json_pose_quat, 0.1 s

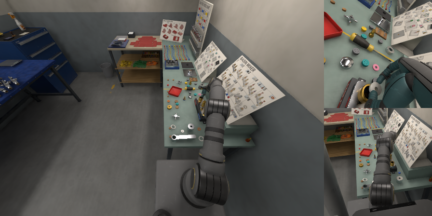R 665 -170 901, -6 15 -99, 95 -30 -10, 9, tips 15 23 91, 15 53 92, 5 37 55. Base. Head 0 50. Camera 17 158 1516, 64 0 -77, 0 -100 0
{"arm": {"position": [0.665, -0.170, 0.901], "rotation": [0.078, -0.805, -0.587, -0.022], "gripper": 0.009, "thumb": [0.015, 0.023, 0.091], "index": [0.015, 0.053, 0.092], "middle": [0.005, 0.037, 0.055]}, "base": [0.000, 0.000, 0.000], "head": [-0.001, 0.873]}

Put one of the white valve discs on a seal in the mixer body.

{"arm": {"position": [0.665, -0.171, 0.887], "rotation": [0.081, -0.805, -0.587, -0.019], "gripper": 0.000, "thumb": [0.015, 0.026, 0.089], "index": [0.016, 0.048, 0.090], "middle": [0.005, 0.037, 0.054]}}
